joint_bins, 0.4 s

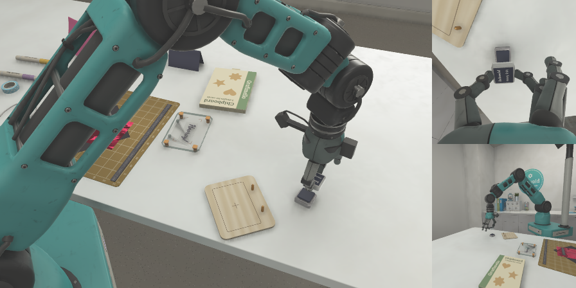R joints -4 41 93 0 46 -29, 546 32 72, 0 0 -100, 84 54 0, 28, tips 0 -23 121, 19 66 121, 0 20 122, -19 66 121. Camera 200 -330 623, 27 66 -70, 92 -40 -3

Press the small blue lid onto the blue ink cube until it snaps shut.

127 135 136 126 113 135 33 128 128 128 128 128 128 128 128 128 128 128 128
